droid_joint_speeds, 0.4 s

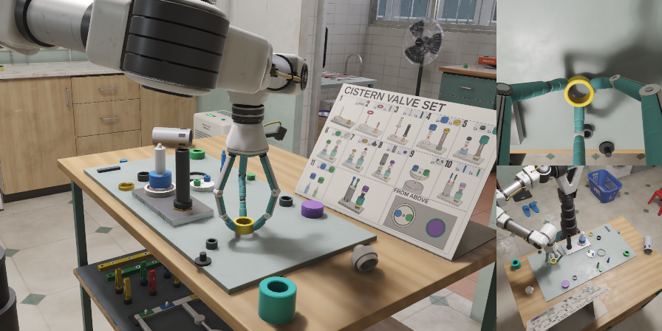R joints 66 82 -76 109 -98 80 -25, 405 -396 838, 0 0 -100, -60 -80 1, 36, tips 0 -24 198, 20 12 199, -22 12 199. Torso joints 344. Base. Camera -203 -1025 1240, 66 68 -31, 72 -69 3

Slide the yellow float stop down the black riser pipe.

[0.45, -0.05, 0.09, 0.26, 0.24, 0.50, 0.29, 0.88, 0.000, 0.000, 0.000, 0.000, 0.000, 0.000, 0.000, 0.000, 0.000, 0.001, 0.000, 0.000, 0.000]
